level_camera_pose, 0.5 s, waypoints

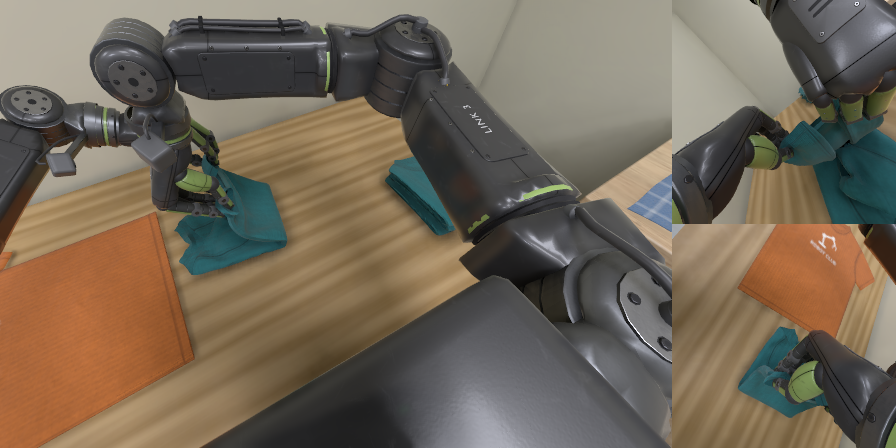R -196 350 273, 43 88 19, -81 47 -34, 2, tips 15 30 124, 21 47 124, 4 47 125, -13 47 122, -28 49 109. L -248 351 396, 41 89 17, -83 45 -34, 1, tips 15 -40 125, 23 -56 126, 3 -56 127, -12 -47 121, -28 -50 109. Base. Head -28 55. Camera 498, 0 82 57, 100 0 0
R451587318543588519419547466002t500500500i500500500m500500500r500500500l500500500 L438588349541589517417545466001t500500500i500500500m500500500r500500500l500500500 B500500500 E500500

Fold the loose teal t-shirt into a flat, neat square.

R444598315560575526431566471000t504533485i498482491m501490494r500501500 L431599346554582522425558469000t505463480i497521490m501514493
